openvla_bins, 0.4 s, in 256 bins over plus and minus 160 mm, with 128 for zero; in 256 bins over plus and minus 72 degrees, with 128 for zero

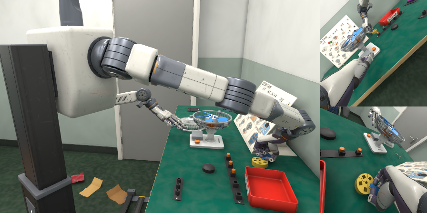R 431 221 896, 1 96 28, -50 -24 83, 2, tips 18 33 106, 19 57 108, 6 43 74, -10 40 66, -21 39 59. L 26 130 1136, 9 96 26, -94 0 34, 29, tips 56 -104 74, 26 -141 100, 4 -153 102, -18 -145 97, -40 -122 85. Base. Camera 1356, -1 -96 -29

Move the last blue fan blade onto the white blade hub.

128 120 126 128 128 128 0 128 130 128 129 125 128 128 128 124 128 128 126 128 128 126 128 128 128 128 128 128 77 128 128 128 128 128 128 128 128 128 128 128 128 128 128 128 128 128 128
